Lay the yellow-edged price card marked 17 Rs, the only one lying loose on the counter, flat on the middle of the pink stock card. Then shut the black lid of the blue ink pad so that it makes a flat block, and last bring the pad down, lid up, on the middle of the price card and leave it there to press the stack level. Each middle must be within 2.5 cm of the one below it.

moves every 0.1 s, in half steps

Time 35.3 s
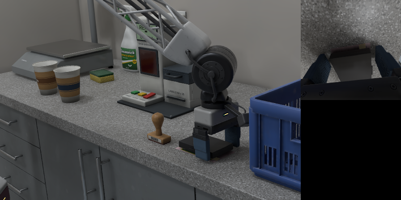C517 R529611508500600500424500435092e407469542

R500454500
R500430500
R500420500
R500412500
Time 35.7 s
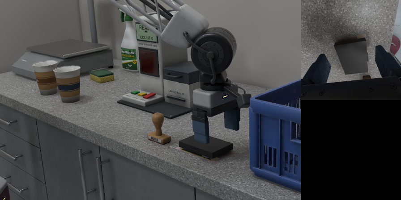C517 R529601508500600500424500435092e401465544

R500416500
R500428500
R502440499
R500464500
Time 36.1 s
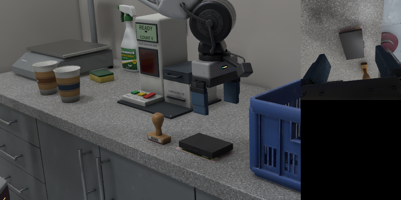C517 R529583508500600500424500435092e395461546

hold
hold
hold
hold
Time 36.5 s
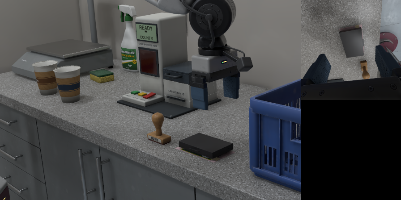C517 R529581508500600500424500435092e394460546

hold
hold
hold
hold
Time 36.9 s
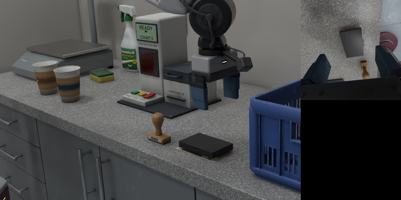C517 R529581508500600500424500435092e395461546

done
